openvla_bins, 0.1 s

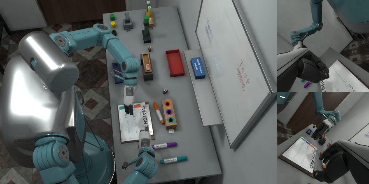R 25 218 1283, 4 20 98, 3 -98 20, 34, tips 15 23 124, 21 71 125, 4 71 125. L -44 91 1361, 3 69 72, -1 -72 69, 0, tips 15 -42 124, 21 -52 125, 4 -51 125. Base. Camera 1326, -3 -51 -86

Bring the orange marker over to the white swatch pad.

128 128 128 128 128 128 90 128 128 128 128 128 128 128 128 128 131 127 130 128 121 115 39 128 132 128 128 126 128 128 125 128 128 128 128
